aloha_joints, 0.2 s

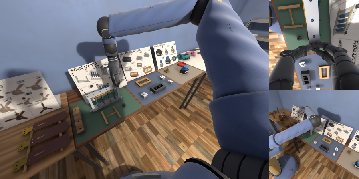R joints 117 22 -106 107 -77 22 162, 703 -11 173, 0 0 -100, 98 22 0, 15, tips 0 -20 177, 15 18 178, -15 17 178. Torso joints 565. Base. Camera 139 -23 588, 73 -17 -66, -23 -97 0
[2.040, 0.384, -1.855, 1.873, -1.342, 0.383, 2.822, 0.10, 0.000, -0.020, 0.177, 0.015, 0.018, 0.178, -0.015, 0.017, 0.178, 0.565, 0.000, 0.000, 0.000]

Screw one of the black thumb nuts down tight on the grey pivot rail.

[2.042, 0.383, -1.854, 1.872, -1.344, 0.385, 2.821, 0.00, 0.000, -0.013, 0.175, 0.015, 0.013, 0.176, -0.015, 0.013, 0.176, 0.565, 0.000, 0.000, 0.000]
